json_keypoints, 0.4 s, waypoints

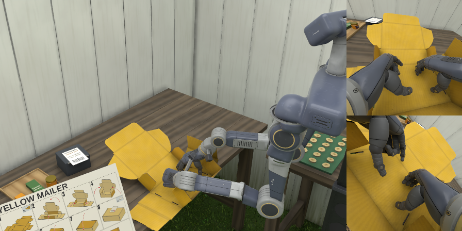R 512 116 817, 1 1 -100, 89 46 1, 59, tips 14 5 124, 21 78 125, 4 80 125, -12 83 122, -27 81 111. L 514 196 851, 14 -68 -72, -98 -20 0, 50, tips 11 -4 124, 11 -94 124, 6 -44 75, -10 -40 66, -22 -39 60. Base. Camera -271 1228 1904, 54 -68 -50, -78 -62 0
{"right": {"points": [511.5, 114.3, 936.9, 477.3, 97.4, 816.5, 547.3, 133.7, 817.3], "thumb": [14.1, 5.3, 124.2], "index": [20.8, 78.0, 125.3], "middle": [4.2, 80.3, 124.9], "ring": [-12.3, 82.6, 121.9], "little": [-26.5, 80.9, 111.3]}, "left": {"points": [497.5, 276.7, 937.7, 480.3, 188.4, 850.9, 548.7, 202.6, 851.0], "thumb": [11.1, -4.1, 123.8], "index": [11.4, -94.5, 124.1], "middle": [6.2, -43.5, 74.6], "ring": [-9.9, -40.3, 66.2], "little": [-21.7, -39.2, 59.8]}, "base": [0.0, 0.0, 0.000]}

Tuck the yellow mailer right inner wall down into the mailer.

{"right": {"points": [508.3, 111.9, 917.1, 482.1, 97.9, 797.1, 534.9, 125.4, 797.1], "thumb": [15.0, 20.8, 124.0], "index": [20.7, 76.6, 124.9], "middle": [4.1, 78.7, 124.0], "ring": [-12.3, 82.4, 121.8], "little": [-27.5, 84.0, 109.3]}, "left": {"points": [512.2, 320.1, 1003.1, 500.6, 210.8, 944.8, 564.7, 224.1, 943.9], "thumb": [15.2, -5.4, 124.0], "index": [14.4, -88.5, 125.1], "middle": [6.2, -43.7, 74.8], "little": [-21.5, -39.2, 59.9]}, "base": [-0.1, 0.0, 0.000]}
